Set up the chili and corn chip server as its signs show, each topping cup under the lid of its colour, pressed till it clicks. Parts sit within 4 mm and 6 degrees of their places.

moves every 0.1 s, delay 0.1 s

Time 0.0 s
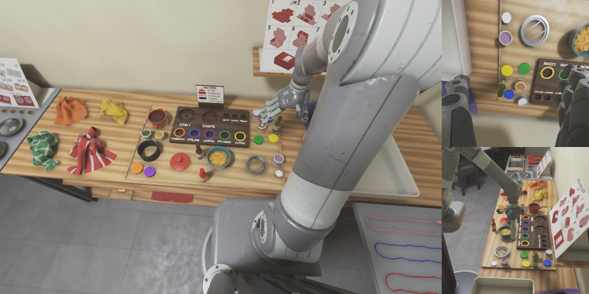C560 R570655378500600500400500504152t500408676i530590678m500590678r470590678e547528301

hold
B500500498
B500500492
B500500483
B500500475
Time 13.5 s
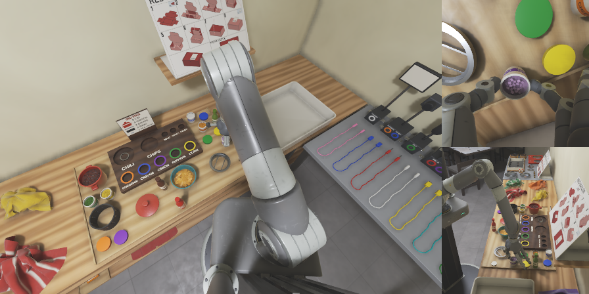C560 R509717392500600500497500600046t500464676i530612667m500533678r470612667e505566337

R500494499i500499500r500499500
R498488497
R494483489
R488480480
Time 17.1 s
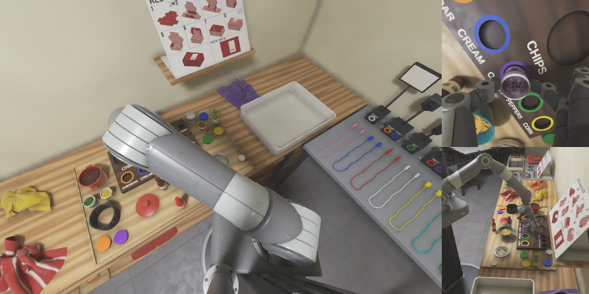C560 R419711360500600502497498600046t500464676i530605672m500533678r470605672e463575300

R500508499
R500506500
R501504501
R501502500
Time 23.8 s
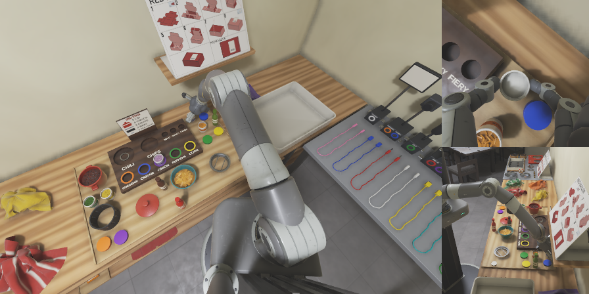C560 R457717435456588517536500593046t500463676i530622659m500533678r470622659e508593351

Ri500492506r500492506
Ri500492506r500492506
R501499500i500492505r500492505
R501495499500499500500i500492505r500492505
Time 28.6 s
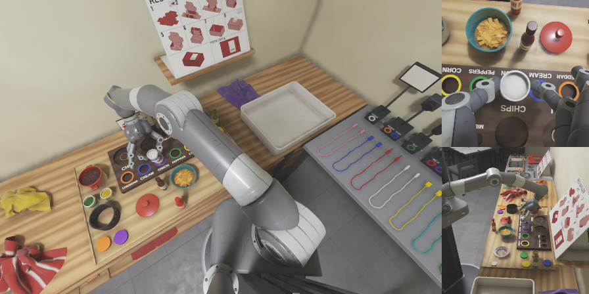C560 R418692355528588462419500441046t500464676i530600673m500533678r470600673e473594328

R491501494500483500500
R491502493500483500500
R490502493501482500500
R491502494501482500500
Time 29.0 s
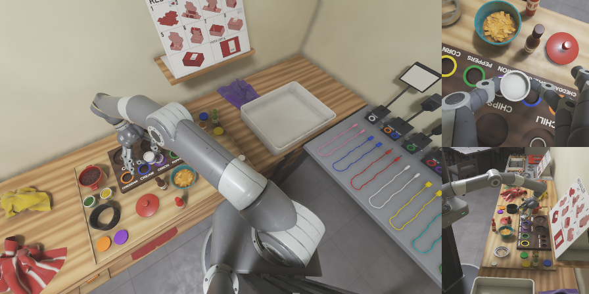C560 R414693352537588471439499421046t500464676i530600673m500533678r470600673e467599322

R491502494500483500500
R491502495500483500500
R491503495500482500500
R491503494500482500500
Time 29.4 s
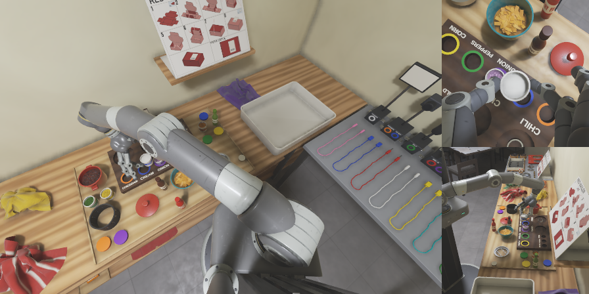C560 R410694350543588482463500407046t500464676i530600673m500533678r470600673e462602316

R491504495501483500500
R491504496501483500500
R491505496500482500500
R491507497500483500500
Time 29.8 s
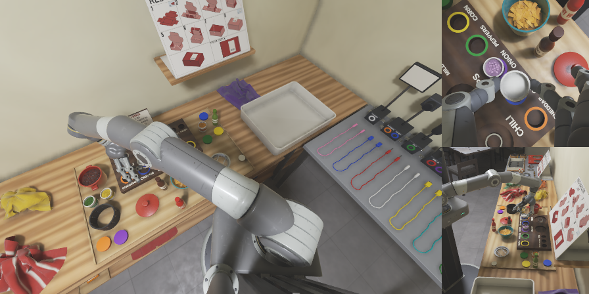C560 R406696348547588495489500401046t500464676i530600673m500533678r470600673e458604311

R491509498500483500500
R491510499501484500500
R491510499501485500500
R492511500500488500500
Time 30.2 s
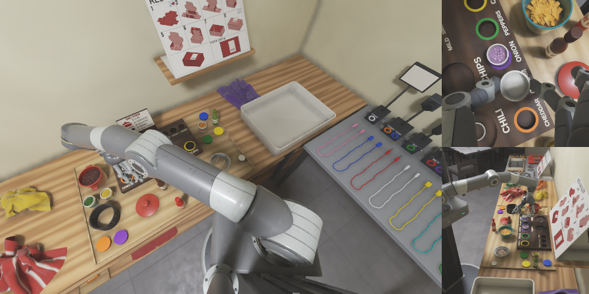C560 R402701347547588507515500401046t500464676i530600673m500533678r470600673e456607307

R494511501500491500500
R496511501500494501500
R498508501500497501500
R500505500
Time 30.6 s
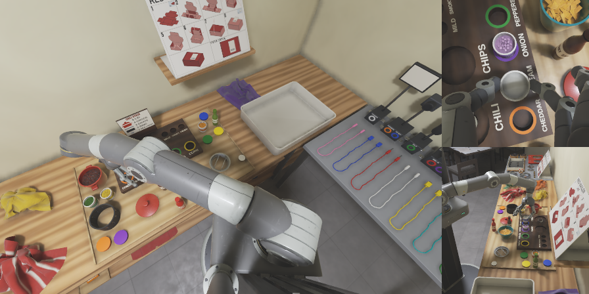C560 R399706348545588513528500404046t500464676i530600673m500533678r470600673e455611306

hold
hold
hold
R500499500500499500500
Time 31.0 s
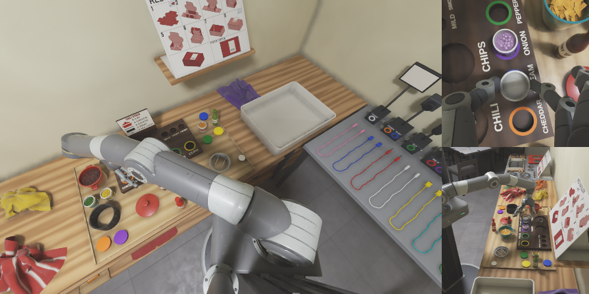C560 R399707348545588513528500404046t500464676i530600673m500533678r470600673e454611306

hold
R501501500500500500500
R502504501
R502508501
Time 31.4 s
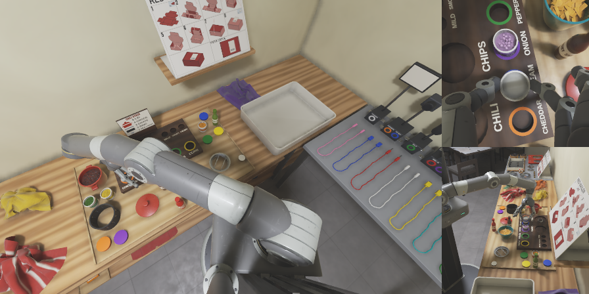C560 R400708348545588513529500404046t500464676i530600673m500533678r470600673e455611306

R501510500
R500510500
R500509500
R501508500
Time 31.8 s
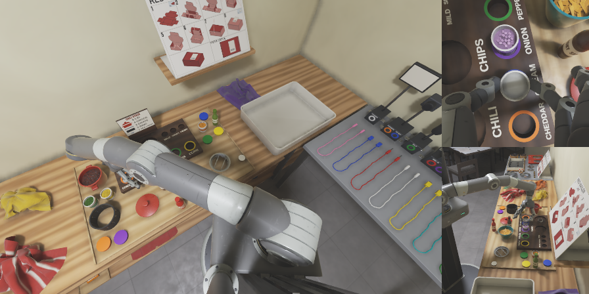C560 R400712348545588513528500404046t500464676i530600673m500533678r470600673e454615306

R500505500
R500503500
hold
hold
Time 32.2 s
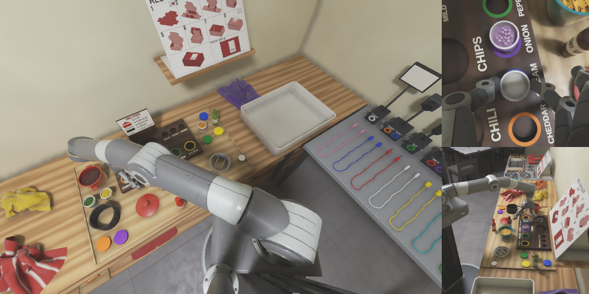C560 R400714348545588513529500404046t500464676i530601673m500533678r470601673e454617305

Rt500504499i500500501m500494498r500500501
Rt500501500i500500501m500498500r500500501
R500499500t500499500i500499500m500501500r500499500
Rt500498500i500499500m500502500r500499500
Rt500497500m500503500
Rt500495500m500504500
Rt500493500i500513493m500507500r500513493
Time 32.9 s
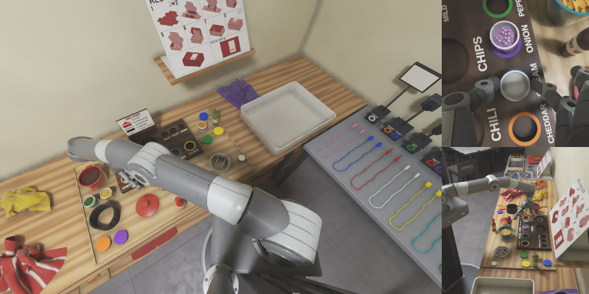C560 R400714348545588513529500404052t500461676i530600674m500536678r470600674e454616305

Rt500495500i500515491r500515491
Ri500516490m500504500r500516490
Ri500513490r500513490
R501500500i500510492r500510492
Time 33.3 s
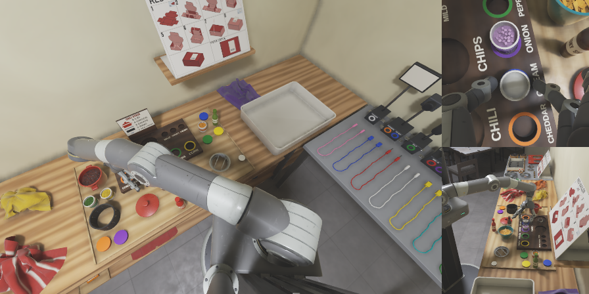C560 R400714348545588513529500404062t500456676i530617663m500542678r470617663e454616305

Ri500507494r500507494
Ri500504497r500504497
hold
Ri500501499r500501499
hold
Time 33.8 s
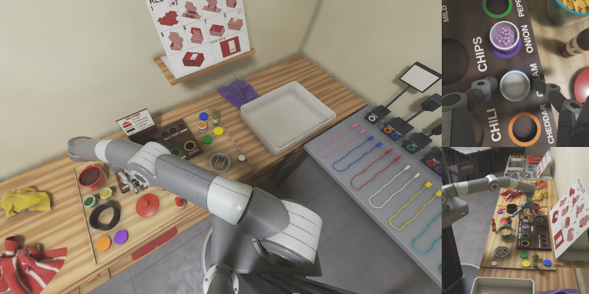C560 R400714348545588513528500404062t500456676i530624657m500542678r470624657e454616306

R501496500
R501489500
R500482499500501501500t500497500m500503500
R500479497
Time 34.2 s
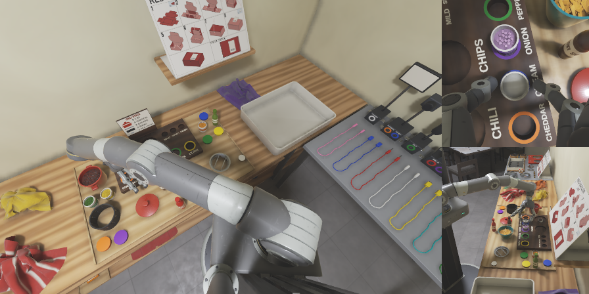C560 R400709348545589513528500404063t500456676i530624657m500542678r470624657e455611306

R499480491499503502500
R498484481499504504500
R497490469499505505500
R496495458498506505500
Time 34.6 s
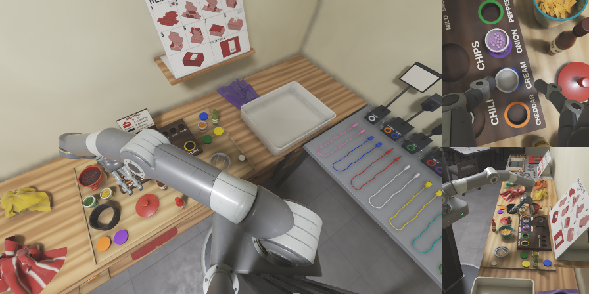C560 R399703340540591510523501403067t500454676i530624657m500544678r470624657e456598306

R494499452498508507500
R494502450498509508500
R495503449498509509500
R495504448499510509500
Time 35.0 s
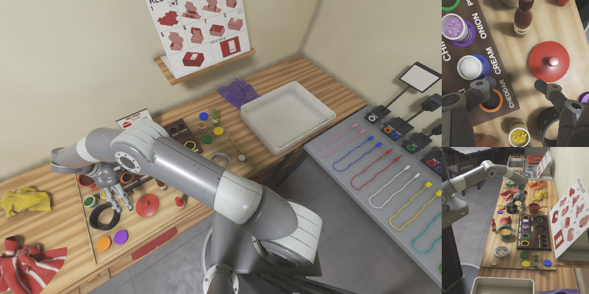C560 R396704318530595504510501400067t500454676i530624657m500544678r470624657e459586303

R495505448499510509500
R494506448499509509500
R494506449499509510500
R495506448500510510500
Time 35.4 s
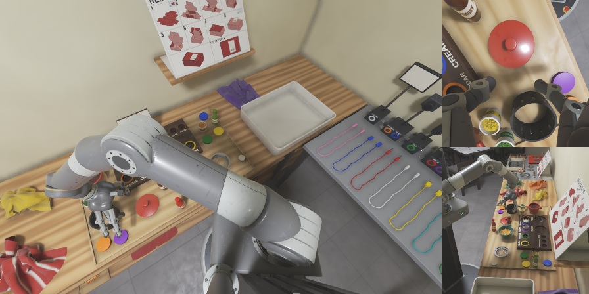C560 R393707294517599500495501400067t500454676i530624657m500544678r470624657e460578297

R495507450500509509500
R495510454500508507500
R496512462500507506500
R498514470500505506500
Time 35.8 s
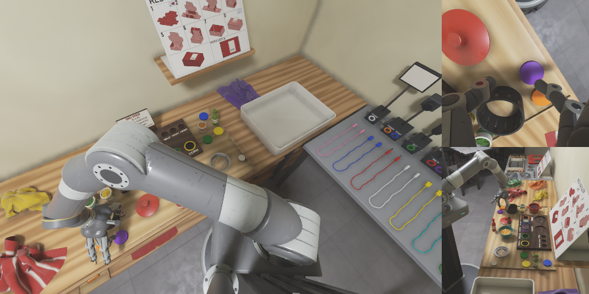C560 R390711274506600499482500402067t500454676i530624657m500544678r470624657e458575289

R499514480500504505500
R499513489500503503500
R500510496500502502500
hold
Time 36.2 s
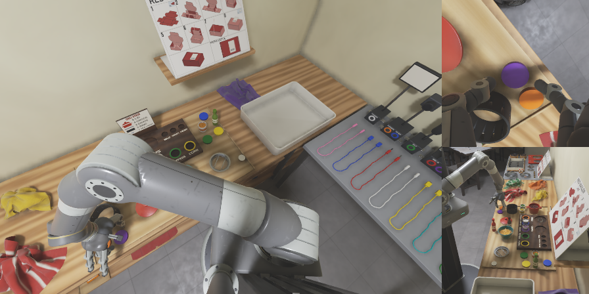C560 R390717268500600500476500403067t500454676i530624657m500544678r470624657e456577285

hold
R500499500
hold
R500502500
R501506500
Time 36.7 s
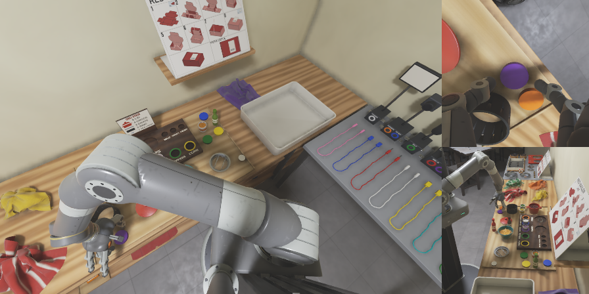C560 R390717267500600500476500403067t500454676i530624657m500544678r470624657e456577285

R501510501
R501511501
R501510500t500505500m500495500
R500507500
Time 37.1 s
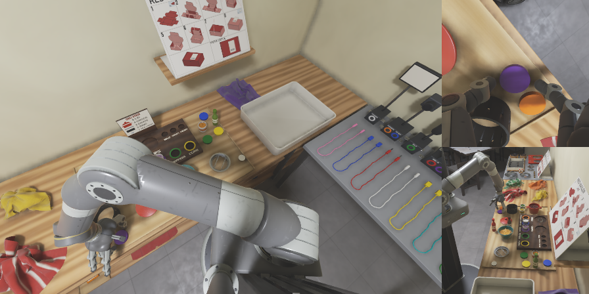C560 R390721268500600500476500403067t500454676i530624657m500544678r470624657e455580285

R500505500t500505500m500495500
Rt500505500m500494500
Rt500505500m500494500
Rt500505500
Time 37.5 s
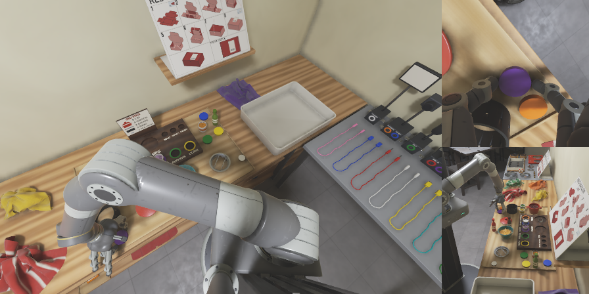C560 R390723268500600500477500403056t500459676i530624657m500539679r470624657e454581285

Rt500501499m500498499
Rt500502499i500497503m500496499r500497503
Ri500496503r500496503
Ri500495504r500495504
Ri500495504r500495504
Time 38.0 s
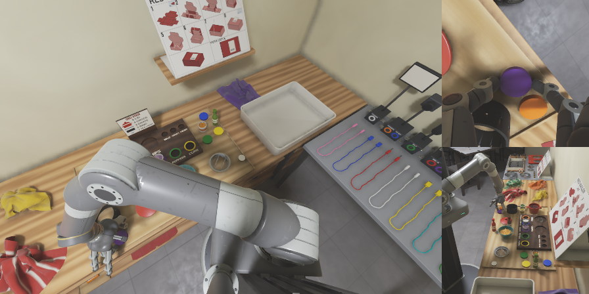C560 R390723268500600500477500403055t500460676i530620660m500539678r470621660e454581285

hold
hold
R500494500501504500500i500497502r500497502
R501487502501509500500
R503480507500513500500
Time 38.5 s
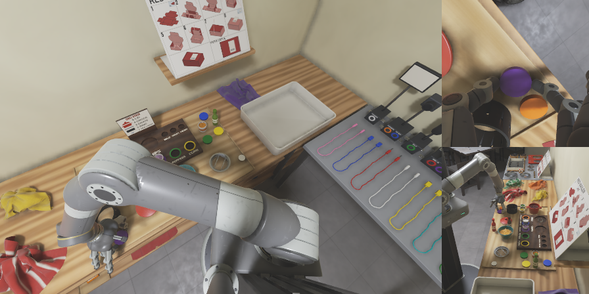C560 R390721268500600500472500404055t500460676i530617663m500538678r470617663e455578284

R505476516500517500500
R508476529500518500500
R512478538500518500500
R514482543499518500500
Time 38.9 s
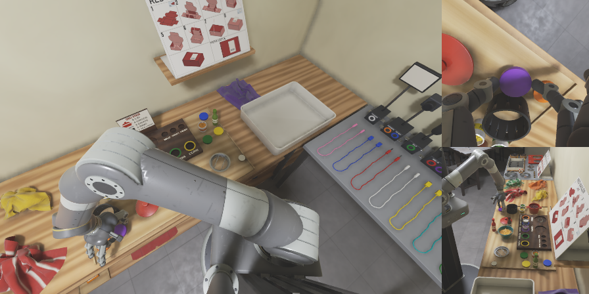C560 R393711278499600500448500414055t500460676i530615664m500538678r470615664e462569289

R515485545499518499500
R515488547500518499500
R515489547500518500500
R515491548500517500500
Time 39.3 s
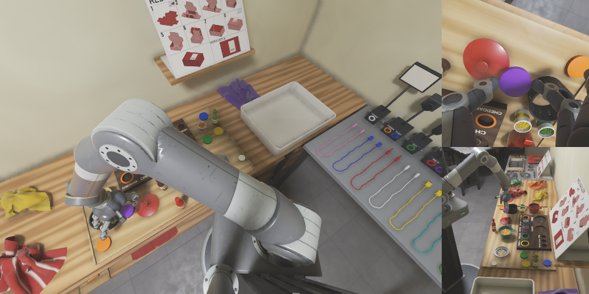C560 R400705298500600500426500432055t500460676i530615664m500538678r470615664e469563298

R515492548500517499500
R515492548500518499500
R515492548501518500500
R515493548501518500500
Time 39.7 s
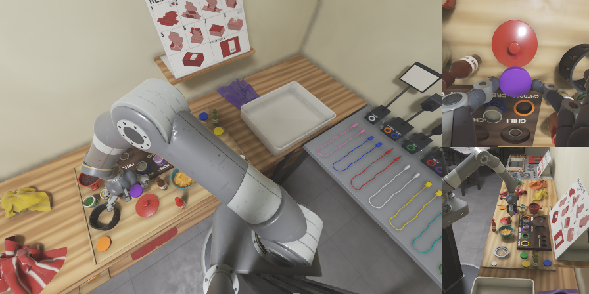C560 R407701320500600500411500455055t500460676i530615664m500538678r470615664e475561305

R515493547500518500500
R515493548500518500500
R515494548500518500500e508502513
R515497545500518500500
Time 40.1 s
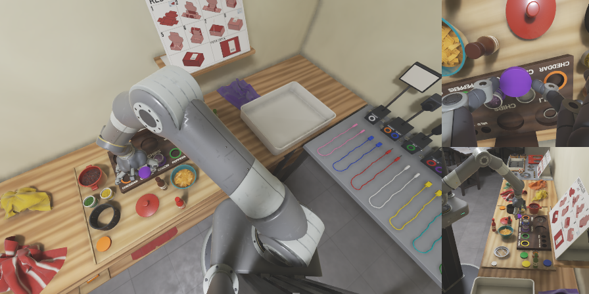C560 R413698341500600500402500482055t500460676i530615664m500538678r470615664e480561312

R513500540500517500500
R510505533500517499500
R508509525501517500500
R504510514501515500500
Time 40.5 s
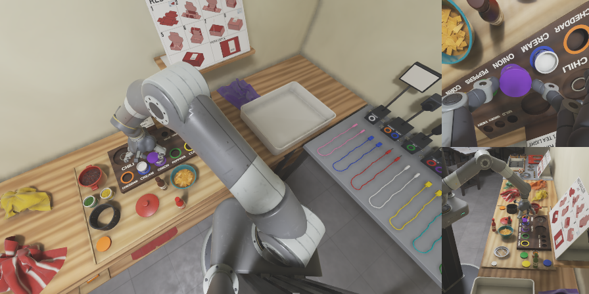C560 R418699358500600500400500510055t500460676i530615664m500538678r470615664e480565317

R503510507501511500500
R501506502
R501502500500501500500
hold
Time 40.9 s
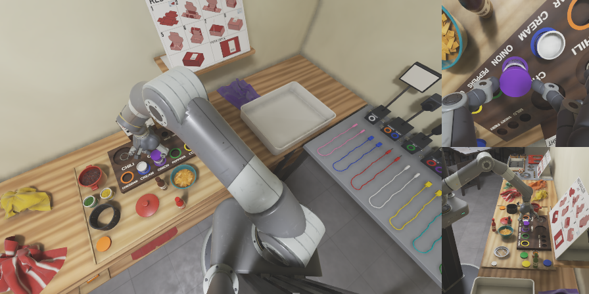C560 R420703361500600500403500523055t500460676i530615664m500538678r470615664e479567318

hold
R500503499
R500506499
R500510499
R500511500
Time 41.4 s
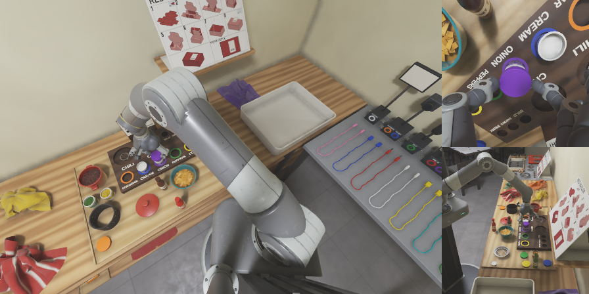C560 R419704360500600500403500523055t500460676i530615664m500538678r470615664e479569319

R501510500
R501508500
R501507500
R500505500
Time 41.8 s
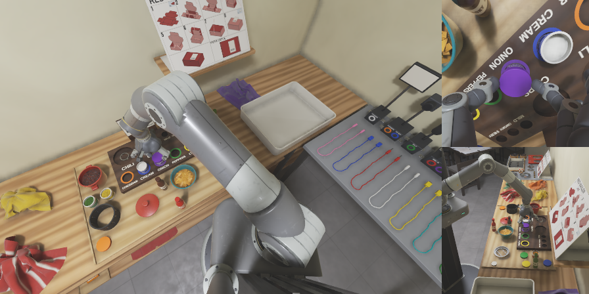C560 R420709360500600500403500523055t500460676i530615664m500538678r470615664e477571320

hold
R500500500
hold
hold
Rt500501500m500498500
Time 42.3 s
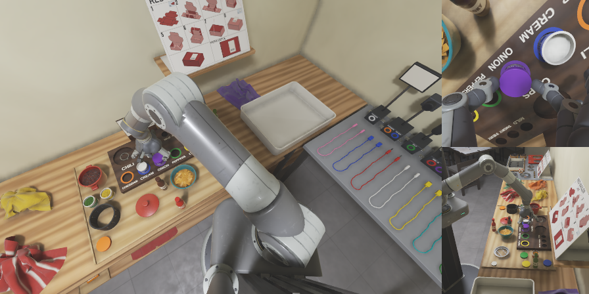C560 R420710360500600500403500523056t500460676i530615664m500539679r470615664e477571320

R500499500t500501500m500500501
Rt500498500m500502500
Rt500497500m500503500
Rt500495500m500504499
Rt500495500i500503498m500505500r500503498
Ri500506496r500506496
Rt500497500i500507495m500502500r500507495
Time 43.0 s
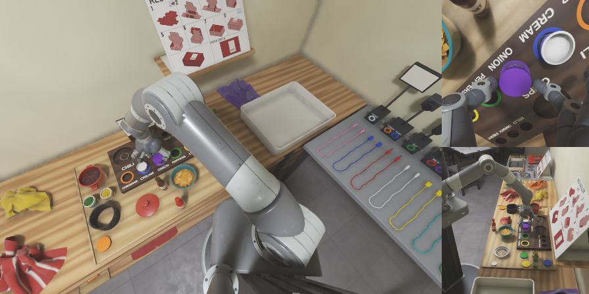C560 R420710360500600500403500523064t500456676i530617663m500543678r470617663e477571320

R500499500i500506496r500506496
R500495500
R501490499i500502498r500502498
R503487499
